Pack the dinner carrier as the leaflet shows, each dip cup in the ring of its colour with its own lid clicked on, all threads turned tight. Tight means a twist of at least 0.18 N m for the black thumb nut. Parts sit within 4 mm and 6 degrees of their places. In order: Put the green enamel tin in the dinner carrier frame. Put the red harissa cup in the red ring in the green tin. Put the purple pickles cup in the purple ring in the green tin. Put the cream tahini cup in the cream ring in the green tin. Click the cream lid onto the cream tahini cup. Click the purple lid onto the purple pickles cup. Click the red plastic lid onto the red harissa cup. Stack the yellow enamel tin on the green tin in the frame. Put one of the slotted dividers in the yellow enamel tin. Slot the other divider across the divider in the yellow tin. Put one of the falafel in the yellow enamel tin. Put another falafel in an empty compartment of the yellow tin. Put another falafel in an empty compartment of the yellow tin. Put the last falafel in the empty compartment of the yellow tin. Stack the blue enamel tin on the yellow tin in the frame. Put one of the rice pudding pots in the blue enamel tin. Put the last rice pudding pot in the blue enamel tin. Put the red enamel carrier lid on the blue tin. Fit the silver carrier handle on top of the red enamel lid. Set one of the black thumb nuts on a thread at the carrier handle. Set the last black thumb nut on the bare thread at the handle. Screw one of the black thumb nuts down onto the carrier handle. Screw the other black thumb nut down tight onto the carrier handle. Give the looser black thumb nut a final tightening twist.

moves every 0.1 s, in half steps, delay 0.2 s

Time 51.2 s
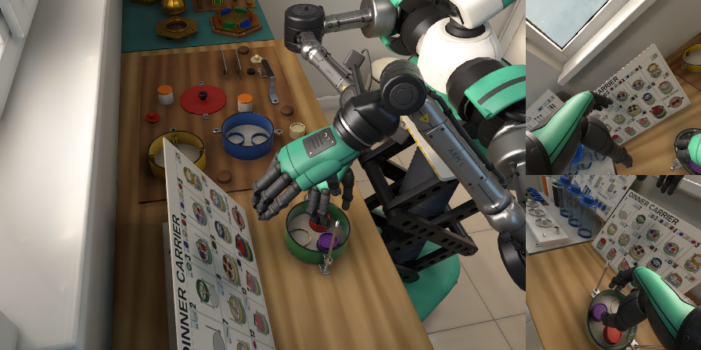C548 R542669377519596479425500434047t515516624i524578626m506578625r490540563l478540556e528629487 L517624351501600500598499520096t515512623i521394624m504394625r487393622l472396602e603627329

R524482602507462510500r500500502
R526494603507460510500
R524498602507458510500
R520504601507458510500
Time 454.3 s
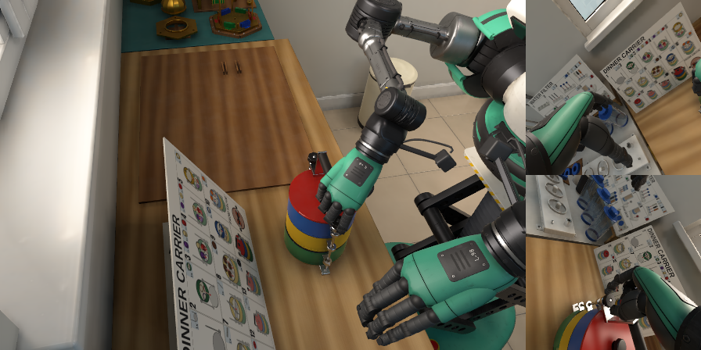C548 R539655362487599508442499419004t502533625i528560626m507544570r491540563l478539557e562611464 L549624308501600500598499518096t515512623i521394624m504394625r487393622l472396602e636626285

Rt512508497i493492497
Rt511509497i494491497
Rt509510497
Rt504499500i497500500
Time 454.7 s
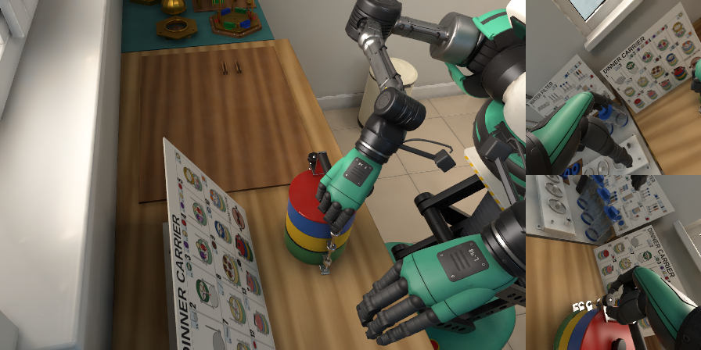C548 R539655362487599509442500419010t511530625i519565626m507544570r491540563l478539557e562611464 L549624308501600499598499518096t515512623i521394624m504394625r487393622l472396602e636626285

Rt503496500i499503500
Rt501495500i499504500
Rt498497500i503503500
Rt490500500i509500500
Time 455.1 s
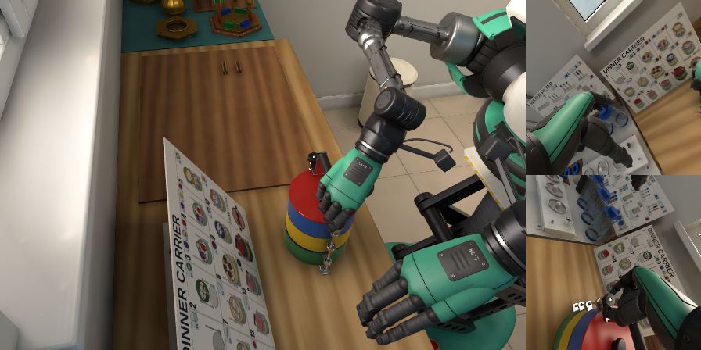C548 R539655362487599509442500419014t516527625i515567626m507544570r491540563l478539557e562611464 L549624308501600499598499518096t515512623i521394624m504394625r487393622l472396602e636626285

Rt484505500i514496500
Rt484508500i514492500
Rt492509499i508492499
Rt501510499i500491498
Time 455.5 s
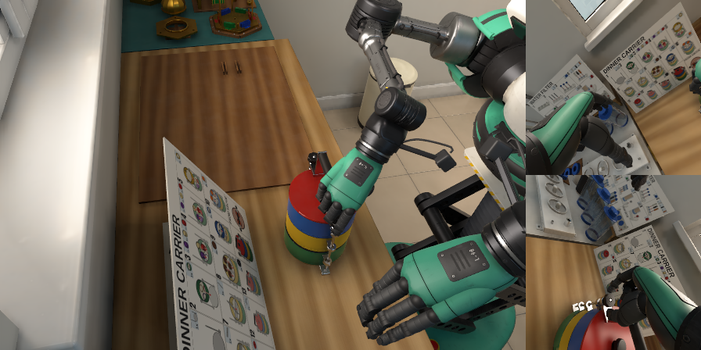C548 R540655362487599509442499419013t504527625i526567626m507544570r491540563l478539557e562611464 L549624308501600499598499518096t515512623i521394624m504394625r487393622l472396602e636626285

Rt508510499i495490498
Rt508509499i494490498
Rt509505500i496494498
Ri495494498
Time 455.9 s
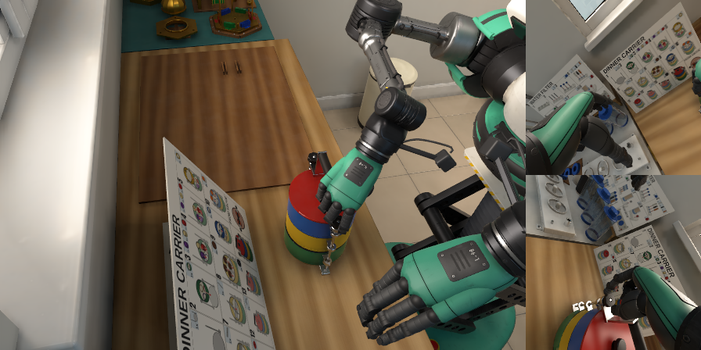C548 R539655362487599509442499419000t501536624i529558625m507544570r491540563l478539557e562611464 L549624308501600499598499518096t515512623i521394624m504394625r487393622l472396602e636626285

Rt510504499i494495497
Rt511505498i493495497
Rt512505498i493494497
Rt512507498i493493498
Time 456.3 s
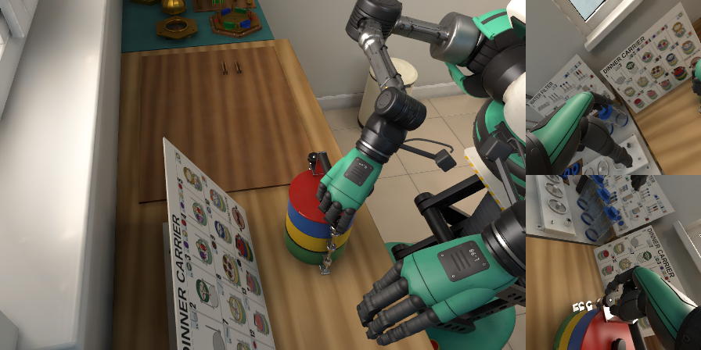C548 R540655362487599509442499419004t503533624i526561626m507544570r491540563l478539557e562611464 L549624308501600499598499518096t515512623i521394624m504394625r487393622l472396602e636626285

Rt511508498i494492498
R502500501t510509497
Ri498490497
R500500500t504497500i498502499
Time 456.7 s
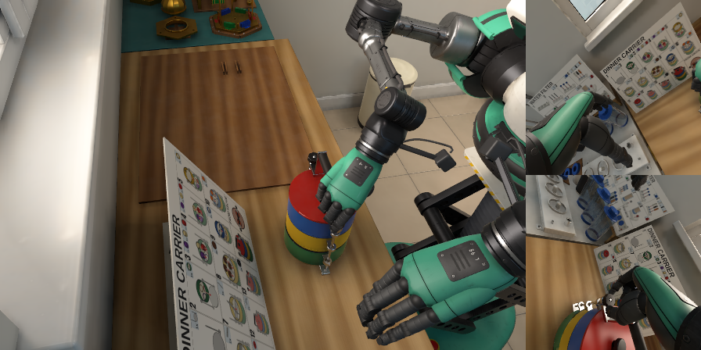C548 R540655362487599509442500419010t512530625i517565626m507544570r491540563l478539557e562611464 L549624308501600499598499518096t515512623i521394624m504394625r487393622l472396602e636626285

Rt503495500i499504499
Rt500495500i500504499
Rt493498500i506502500
Rt486502500i513498500
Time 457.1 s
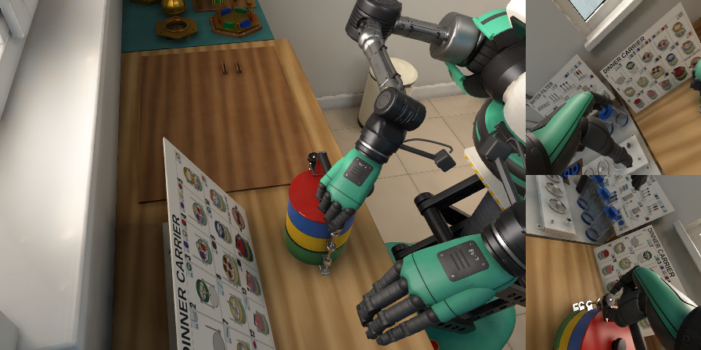C548 R539655362487599509442500419014t517527624i515567625m507544570r491540563l478539557e562611464 L549624308501600499598499518096t515512623i521394624m504394625r487393622l472396602e636626285

Rt484507500i516493500
Rt489508500i511492500
Rt497509500i502491500
Rt505510500i496490499
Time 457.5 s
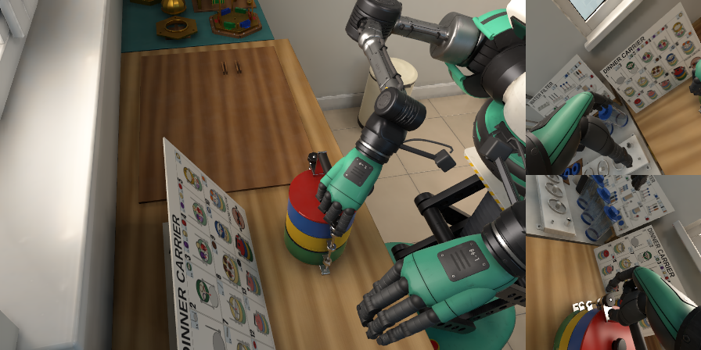C548 R539655362487599509442500419011t501529624i530565626m507544570r491540563l478539557e562611464 L549624308501600499598499518096t515512623i521394624m504394625r487393622l472396602e636626285

Rt508511499i493489497
Rt509506500i495493498
Ri495494498
Rt509505499i495494497
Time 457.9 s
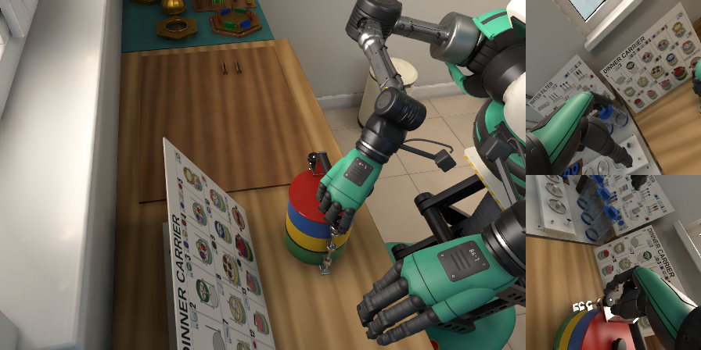C548 R540655362487599509442499419001t501535625i529559626m507544570r491540563l478539557e562611464 L549624308501600499598499518096t515512623i521394624m504394625r487393622l472396602e636626285

Rt510505498i494494497
Rt511505498i493494497
Rt512506498i493493497
Rt512508498i493492497
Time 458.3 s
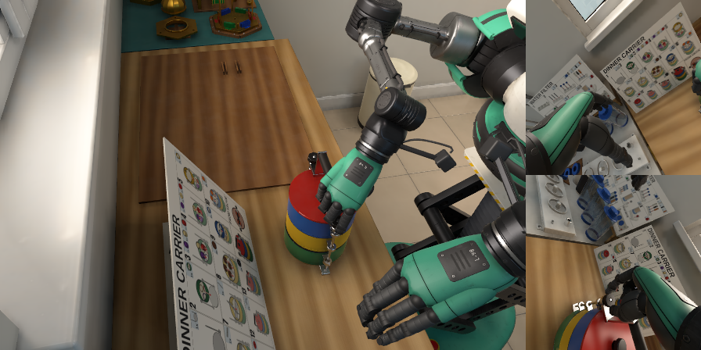C548 R540655362487599509442500419005t504533624i525562626m507544570r491540563l478539557e562611464 L549624308501600500598499518096t515512623i521394624m504394625r487393622l472396602e636626285

Rt511509497i494491497
Rt510510497
Rt505499500i498501500
Rt503496500i499503500
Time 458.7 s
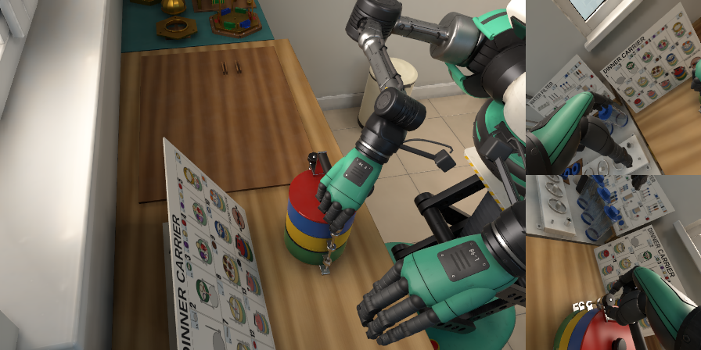C548 R539655362487599509442500419011t513529625i516565626m507544570r491540563l478539557e562611464 L549624308501600499598499518096t515512623i521394624m504394625r487393622l472396602e636626285

Rt502496500i500504500
Rt496497500i504502500
Rt489501500i511499500
Rt484505500i515495500
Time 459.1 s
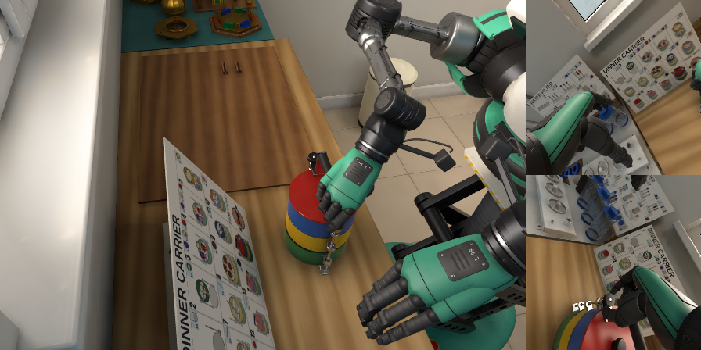C548 R539655362487599509442500419016t516525625i515568626m507544570r491540563l478539557e562611464 L549624308501600499598499518096t515512623i521394624m504394625r487393622l472396602e636626285

Rt486508500i514493500
Rt494509499i506492499
R500500500t502510499i498491498
Rt508511499i494489497
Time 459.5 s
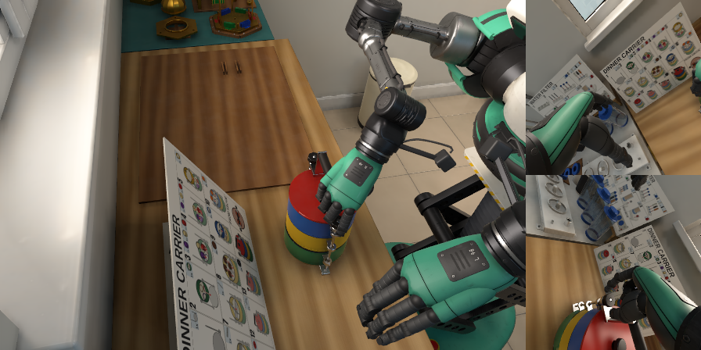C548 R539655362487599509442499419009t499530625i532563626m507544570r491540563l478539557e562611464 L549624308501600499598499518096t515512623i521394624m504394625r487393622l472396602e636626285

Rt509507500i494492498
Rt509506500
Rt509506499i494493498
Rt510506499i494493498
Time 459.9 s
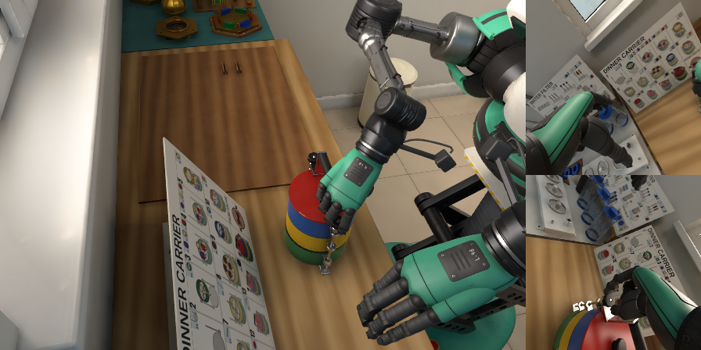C548 R539655362487599509442499419002t501535624i530559625m507544570r491540563l478539557e562611464 L549624308501600499598499518096t515512623i521394624m504394625r487393622l472396602e636626285

Rt511506498i493493497
Rt512507498i493493497
Rt512508497i493492496
Rt511509497i494491497
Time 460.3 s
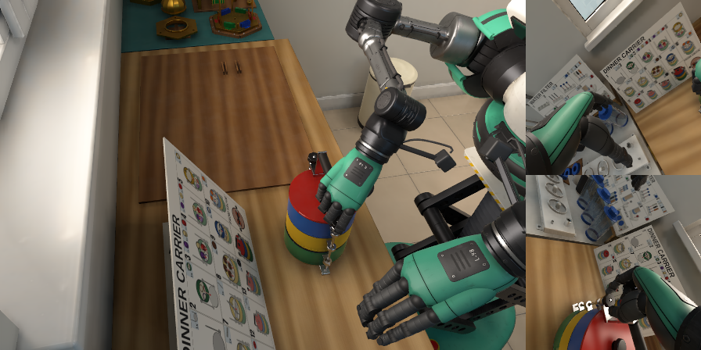C548 R539655362487599509442499419007t506531625i524563626m507544570r491540563l478539557e562611464 L549624308501600500598499518096t515512623i521394624m504394625r487393622l472396602e636626285

Rt509510497i496490497
Rt504499500i497500500
Rt502497500i498502500
Rt502495500i499504500
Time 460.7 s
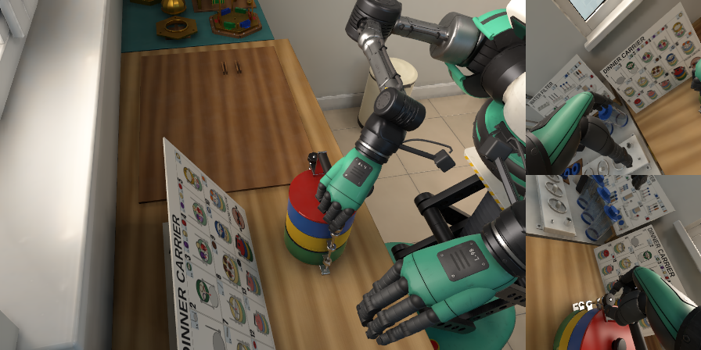C548 R539655362487599509442500419010t515530624i516565626m507544570r491540563l478539557e562611464 L549624308501600499598499518096t515512623i521394624m504394625r487393622l472396602e636626285

Rt499496500i502503499
Rt492499500i508501500
Rt485504500i513497500
Rt484508500i515493500
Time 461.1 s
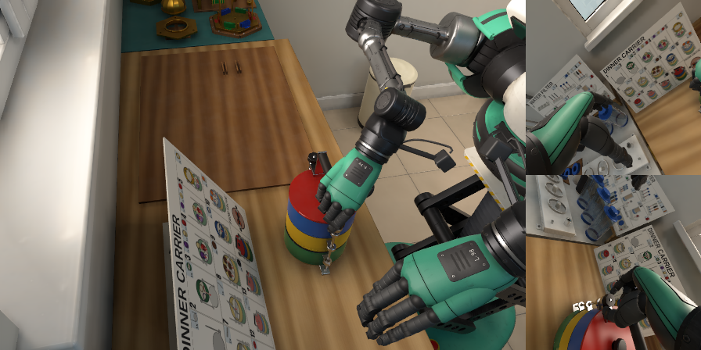C548 R539655362487599509442500419017t515525624i516569626m507544570r491540563l478539557e562611464 L549624308501600500598499518096t515512623i521394624m504394625r487393622l472396602e636626285

Rt490508500i509492500
Rt499509500i501491499
Rt506510499i495490498
Rt509510499i494490497
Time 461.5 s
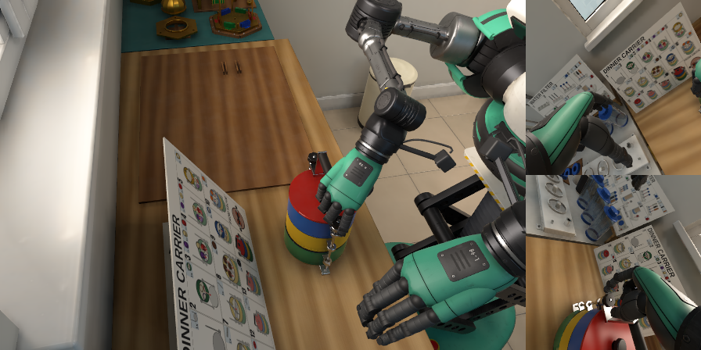C548 R539655362487599509442500419006t499532625i532562626m507544570r491540563l478539557e562611464 L549624308501600499598499518096t515512623i521394624m504394625r487393622l472396602e636626285

Rt509505500i496493498
Rt509505500i495494498
Rt510504499
Rt510505498i493494497
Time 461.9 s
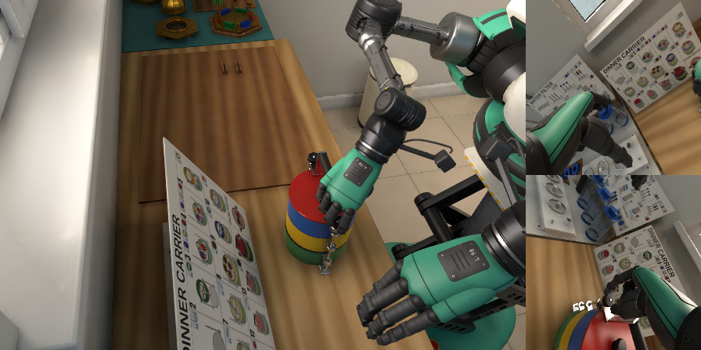C548 R539655362487599509442499419001t502535625i529559626m507544570r491540563l478539557e562611464 L549624308501600499598499518096t515512623i521394624m504394625r487393622l472396602e636626285

Rt511506498i493494497
Rt512507498i493493497
Rt512508497i494492497
Ri495491497
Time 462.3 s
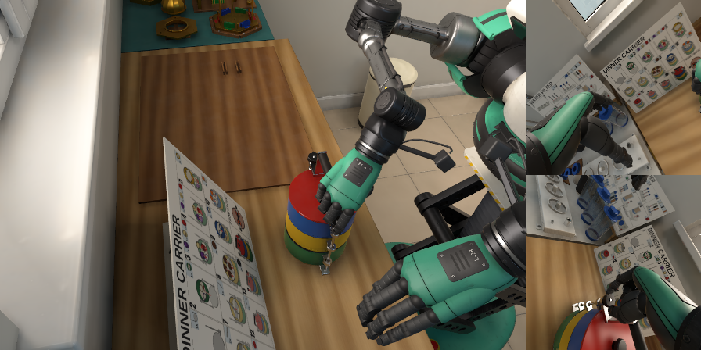C548 R539655362487599509442500419007t507531625i522563626m507544570r491540563l478539557e562611464 L549624308501600500598499518096t515512623i521394624m504394625r487393622l472396602e636626285

Rt509510497
Rt504498500i498502500
Rt503495500i499505500
Rt501495500
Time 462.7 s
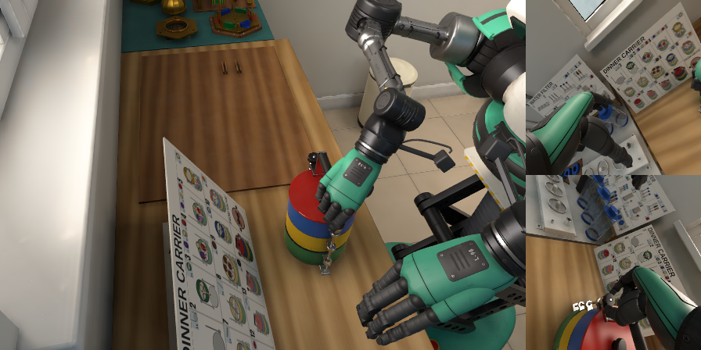C548 R539656362487599509442500419010t515529624i515565626m507544570r491540563l478539557e562611464 L549624308501600499598499518096t515512623i521394624m504394625r487393622l472396602e636626285

Rt495497500i505502500
Rt487502500i511498500
Rt483507500i515494500
Rt487509500i512492500
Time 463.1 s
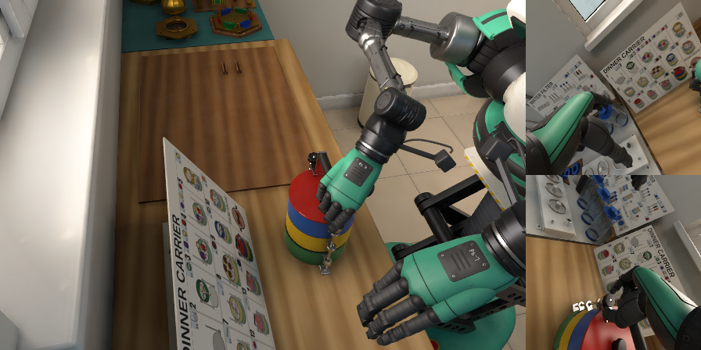C548 R539655362487599509442499419017t513524624i518569626m507544570r491540563l478539557e562611464 L549624308501600500598499518096t515512623i521394624m504394625r487393622l472396602e636626285

Rt496509500i505492499
Rt504510499i497490498
Rt509511499i494490497
Rt509506499i495493498
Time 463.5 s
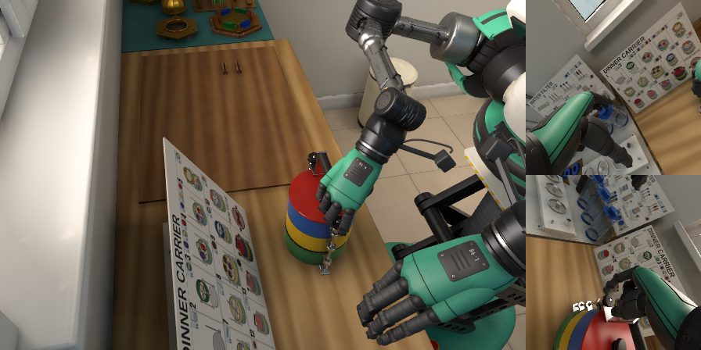C548 R539655362487599509442499419004t499534625i531560626m507544570r491540563l478539557e562611464 L549624308501600499598499518096t515512623i521394624m504394625r487393622l472396602e636626285

Ri495493498
Rt509505499i495494498
Rt510505499i494494498
Rt511505498i493494497
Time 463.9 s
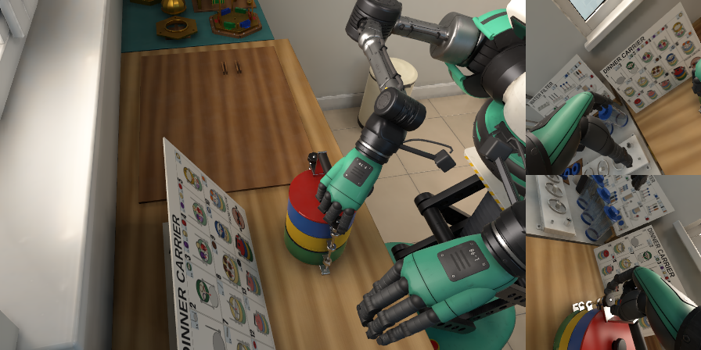C548 R539655362487599509442499419002t502535624i528560626m507544570r491540563l478539557e562611464 L549624308501600499598499518096t515512623i521394624m504394625r487393622l472396602e636626285

Rt512506498i493494497
Rt512508498i493493497
Rt511509497i494491497
Rt510510497
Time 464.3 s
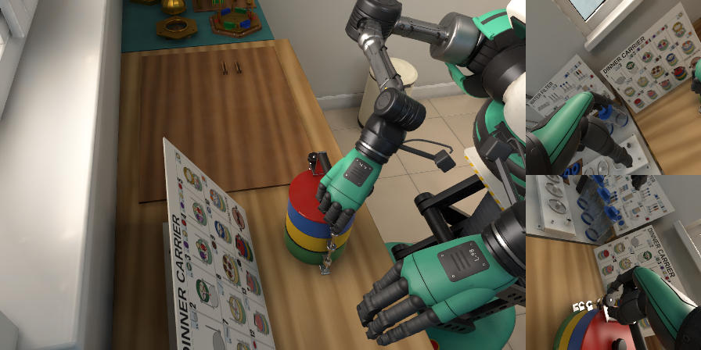C548 R539655362487599509442500419009t508530624i521564626m507544570r491540563l478539557e562611464 L549624308501600500598499518096t515512623i521394624m504394625r487393622l472396602e636626285

Rt505500500i497500500
Rt503497500i499503500
Rt502496500i499504500
Rt498497500i503503500
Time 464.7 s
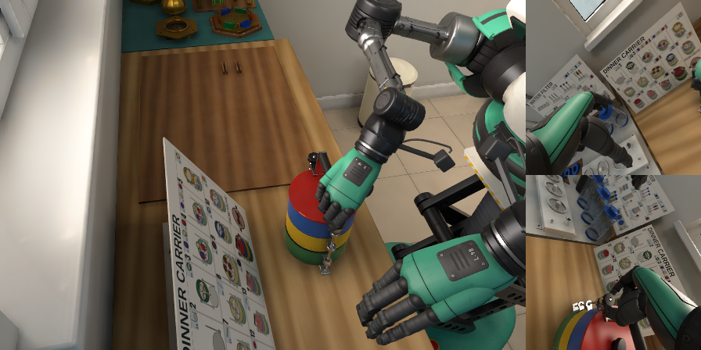C548 R539655362487599509442500419012t515528624i515566626m507544570r491540563l478539557e562611464 L549624308501600499598499518096t515512623i521394624m504394625r487393622l472396602e636626285

Rt491500500i510500500
Rt485504500i515496500
Rt485508500i514493500
Rt492509500i508492499
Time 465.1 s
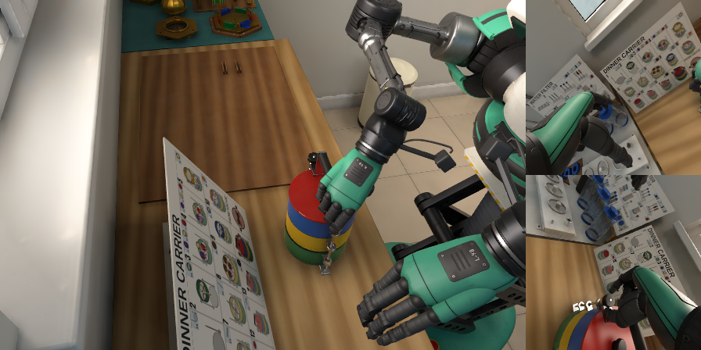C548 R539655362487599509442500419016t510525625i521569626m507544570r491540563l478539557e562611464 L549624308501600500598499518096t515512623i521394624m504394625r487393622l472396602e636626285

Rt501510500i500491499
Rt507511499i494489498
Rt508510499i493490498
Rt509506500i495493498
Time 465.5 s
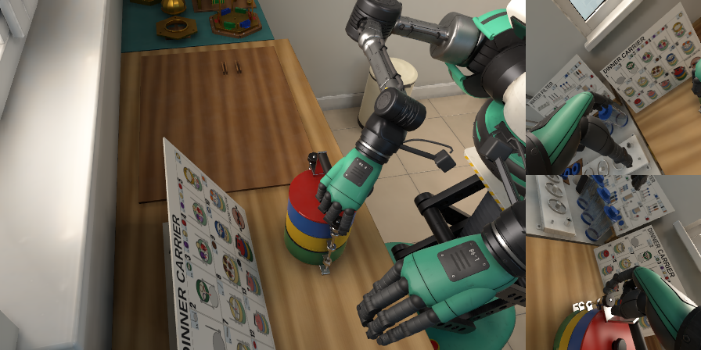C548 R539655362487599509442500419002t500535625i531559626m507544570r491540563l478539557e562611464 L549624308501600499598499518096t515512623i521394624m504394625r487393622l472396602e636626285

Rt510505499i495493497
Rt511505499i495494497
Rt511506498i493494497
Rt511507498i493493497
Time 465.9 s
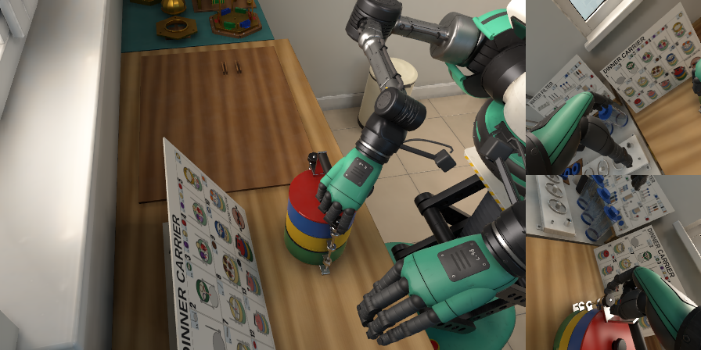C548 R539655362487599509442499419004t503533625i528560626m507544570r491540563l478539557e562611464 L549624308501600499598499518096t515512623i521394624m504394625r487393622l472396602e636626285

R502500501t511508497i493492497
Rt511508497i494491497
Ri495490497
Rt507510497
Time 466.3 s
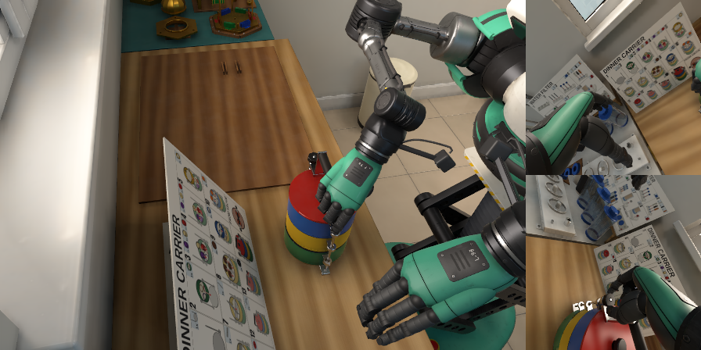C548 R539656362487599509442500419009t510530625i520565626m507544570r491540563l478539557e562611464 L549624308501600499598499518096t515512623i521394624m504394625r487393622l472396602e636626285

Rt503497500i498502500
Rt502495500i499504500
Rt500495500i501504499
Rt493497500i507502499
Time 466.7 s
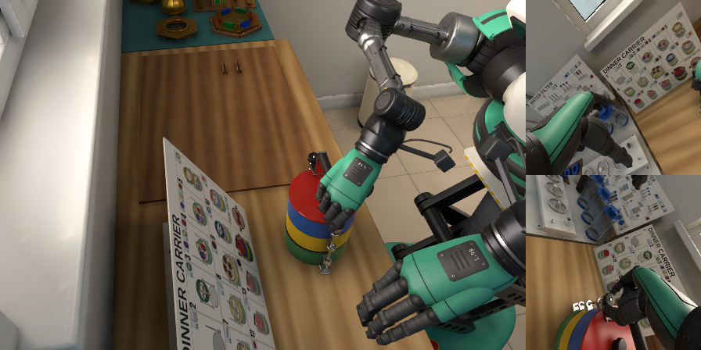C548 R539656362487599509442500419012t516529624i515566626m507544570r491540563l478539557e562611464 L549624308501600499598499518096t515512623i521394624m504394625r487393622l472396602e636626285

Rt486502500i513498500
Rt483507500i515494500
Rt488509500i510492500
Rt498509500i503491499
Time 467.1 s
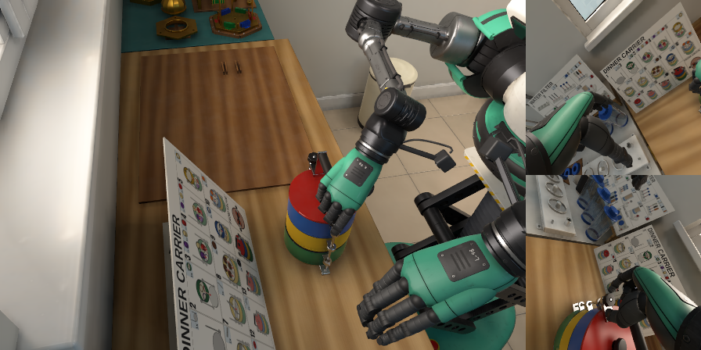C548 R540655362487599509442500419015t507526624i525568626m507544570r491540563l478539557e562611464 L549624308501600499598499518096t515512623i521394624m504394625r487393622l472396602e636626285

Rt505510499i496490498
Rt509510499i494489498
Rt509506500i495493499
Rt508505500i495494498
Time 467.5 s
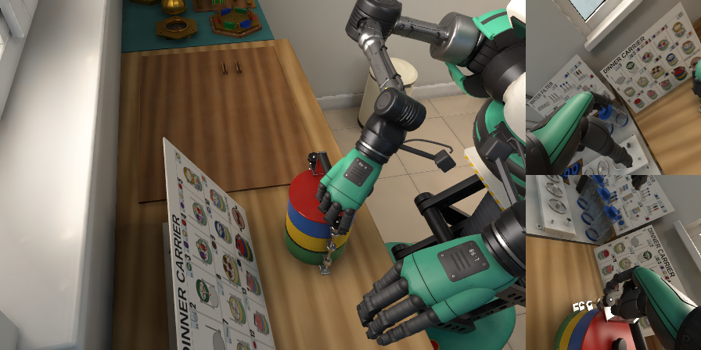C548 R539655362487599509442499419001t501535624i530559625m507544570r491540563l478539557e562611464 L549624308501600499598499518096t515512623i521394624m504394625r487393622l472396602e636626285

Rt509505499i494494497
Rt510505498i494494497
Rt511505498i493494497
Rt511506498i493493497
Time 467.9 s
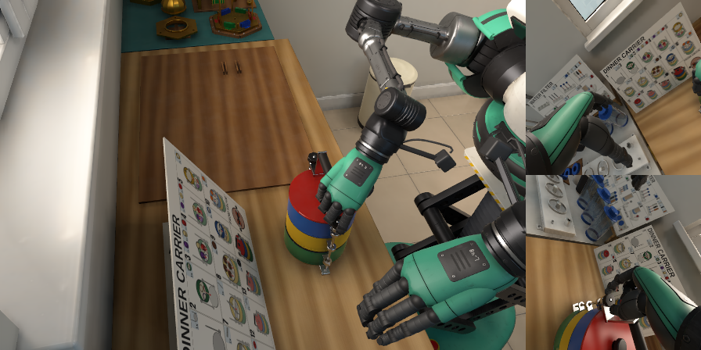C548 R540655362487599508442499419004t504534625i527561626m507544570r491540563l478539557e562611464 L549624308501600500598499518096t515512623i521394624m504394625r487393622l472396602e636626285

Rt511507498i493492497
Rt511509497i495491497
hold
Rt504499500i498501500
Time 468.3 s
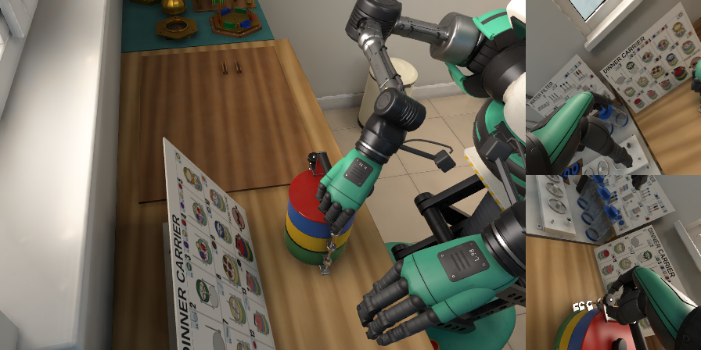C548 R539656362487599509442500419010t511530625i518565626m507544570r491540563l478539557e562611464 L549624308501600500598499518096t515512623i521394624m504394625r487393622l472396602e636626285

Rt503496500i499504500
Rt501495500i499504500
Rt496497500i504503500
R500500500t488500500i510499500
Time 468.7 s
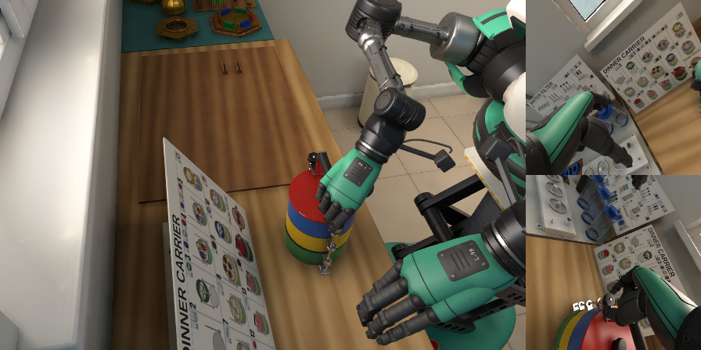C548 R539656362487599509442500419014t516527624i515567626m507544570r491540563l478539557e562611464 L549624308501600499598499518096t515512623i521394624m504394625r487393622l472396602e636626285

Rt484505500i515495500
Rt485508500i513492500
Rt494509500i506492499
Rt503510499i499490498
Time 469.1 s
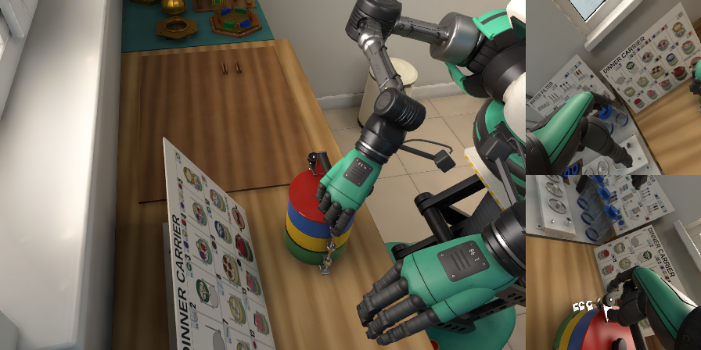C548 R539656362487599509442499419013t503527625i528566626m507544570r491540563l478539557e562611464 L549624308501600499598499518096t515512623i521394624m504394625r487393622l472396602e636626285

Rt509511499i494489498
Rt509506499i494492498
Rt508505500
Rt509505499i495493497
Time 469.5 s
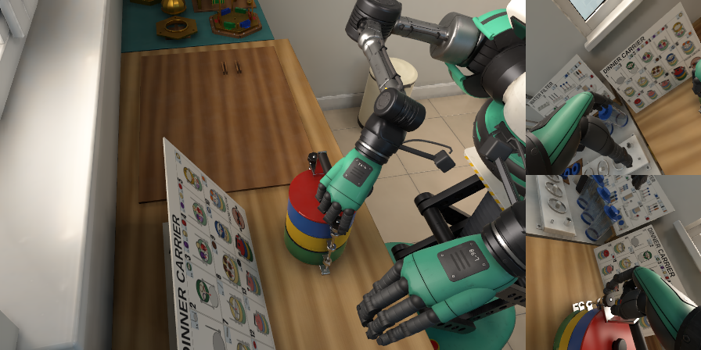C548 R539656362487599509442499419001t501535625i530559626m507544570r491540563l478539557e562611464 L549624308501600499598499518096t515512623i521394624m504394625r487393622l472396602e636626285

Rt510505499i494494497
Rt511506498i493494497
Rt512506498i493494497
Rt512507497i493492497
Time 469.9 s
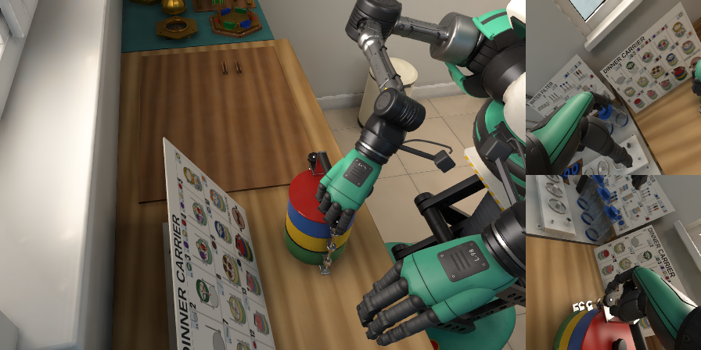C548 R539656362487599509442499419005t504533624i526561626m507544570r491540563l478539557e562611464 L549624308501600500598499518096t515512623i521394624m504394625r487393622l472396602e636626285

Rt512509497i494491497
hold
Rt505500500i497500500
Rt503497500i498502500
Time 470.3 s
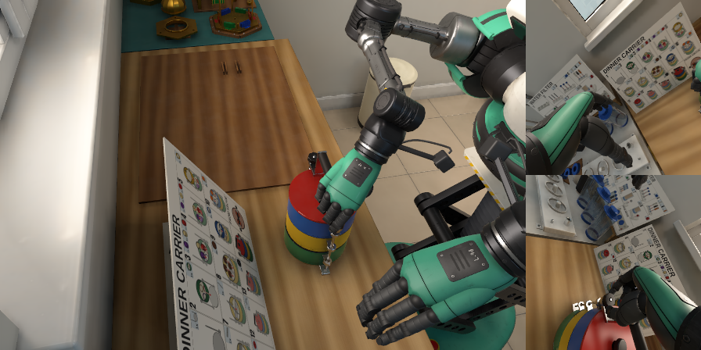C548 R539656362487599509442500419010t512529624i517565626m507544570r491540563l478539557e562611464 L549624308501600499598499518096t515512623i521394624m504394625r487393622l472396602e636626285

Rt503495500i499504500
Rt500496500i502503499
Rt492499500i508501500
Rt485504500i513496500
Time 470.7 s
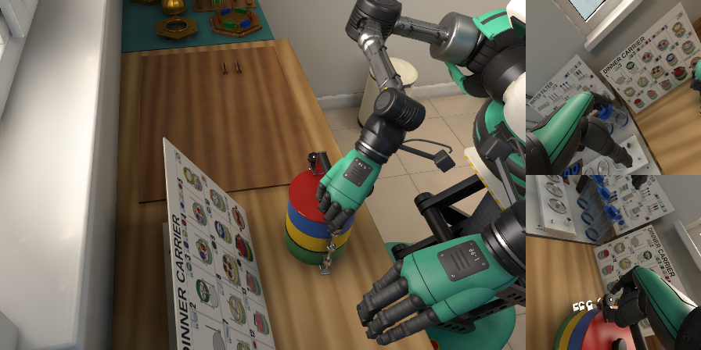C548 R539656362487599509442500419016t516526624i515568626m507544570r491540563l478539557e562611464 L549624308501600499598499518096t515512623i521394624m504394625r487393622l472396602e636626285

Rt484508500i515493500
Rt490509500i509492500
Rt499509500i501491499
Rt506510499i495490498
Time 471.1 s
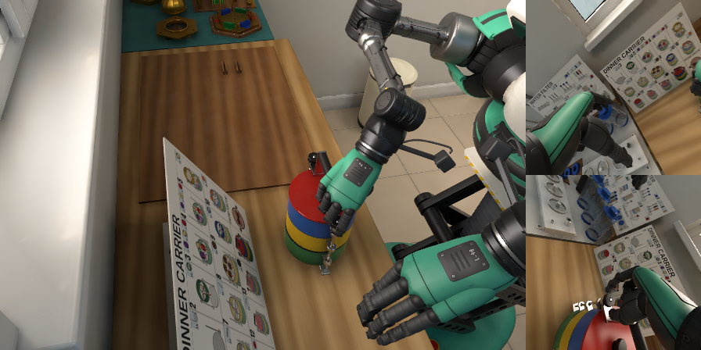C548 R539656362487599509442499419010t500529625i530564626m507544570r491540563l478539557e562611464 L549624308501600499598499518096t515512623i521394624m504394625r487393622l472396602e636626285

Rt509510499i494490497
Rt509506500i495492498
Rt510505500i495493498
Rt510505499i494493497
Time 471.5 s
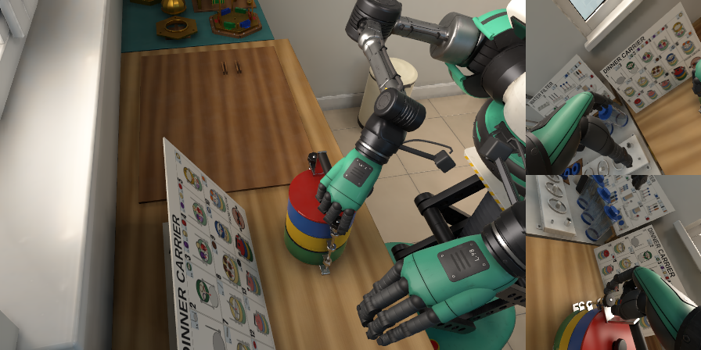C548 R539656362487599509442499419001t501536624i529560626m507544570r491540563l478539557e562611464 L549624308501600500598499518096t515512623i521394624m504394625r487393622l472396602e636626285

Rt511505498i493493497
Rt511506498i493493497
Rt511507498i493492497
Rt511508498i494491497
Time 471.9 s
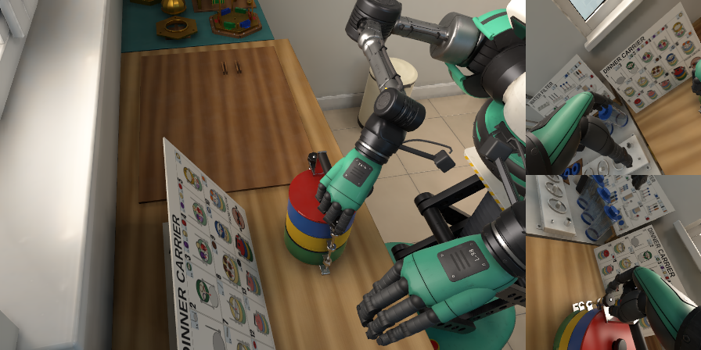C548 R539656362487599509442500419006t505533625i526562626m507544570r491540563l478539557e562611464 L549624308501600500598499518096t515512623i521394624m504394625r487393622l472396602e636626285

Rt510509497i495490497
Ri497490497
Rt503498500i497501500
Rt502495500i498504500
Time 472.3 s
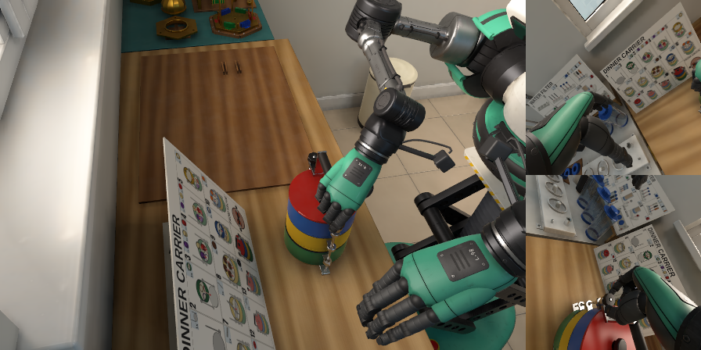C548 R539656362487599509442500419010t514530625i517565626m507544570r491540563l478539557e562611464 L549624308501600499598499518096t515512623i521394624m504394625r487393622l472396602e636626285

Rt501495500i500504499
Rt495497500i505502499
Rt488501500i512499500
Rt484506500i515494500
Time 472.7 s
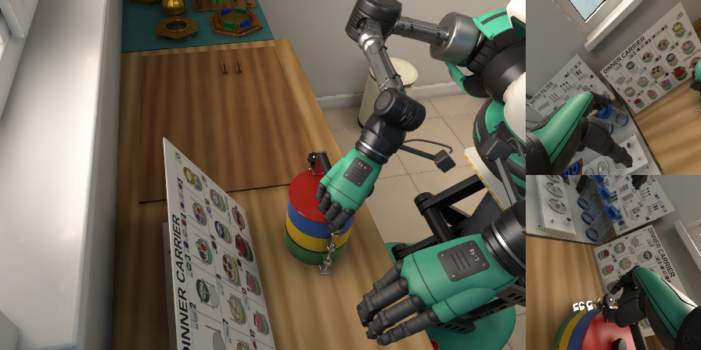C548 R539656362487599509442500419015t516526624i515568626m507544570r491540563l478539557e562611464 L549624308501600499598499518096t515512623i521394624m504394625r487393622l472396602e636626285

Rt487509500i512492500
Rt495509499i504492499
Rt504510499i498491498
Rt508510499i494490498
